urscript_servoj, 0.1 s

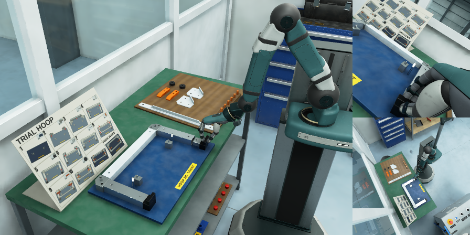R joints 77 28 144 -40 17, 180 -415 887, 22 -16 -96, -2 -99 16, 6, tips 16 36 124, 21 57 125, 5 57 124. Torso joints 647. Base. Camera 1287 -137 1746, -78 -29 -55, -36 93 1
servoj([1.3454, 0.4912, 2.5153, -0.6950, 0.3001])
rq_move(239)
set_thumb([0.016, 0.036, 0.124])
set_index([0.021, 0.057, 0.125])
set_middle([0.005, 0.057, 0.124])
set_torso([0.647])
set_base([0.000, 0.000, 0.0000])

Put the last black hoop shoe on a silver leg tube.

servoj([1.3535, 0.4946, 2.5207, -0.7076, 0.3447])
rq_move(255)
set_thumb([0.019, 0.066, 0.110])
set_index([0.019, 0.034, 0.114])
set_middle([0.004, 0.048, 0.120])
set_base([0.000, 0.000, 0.0001])
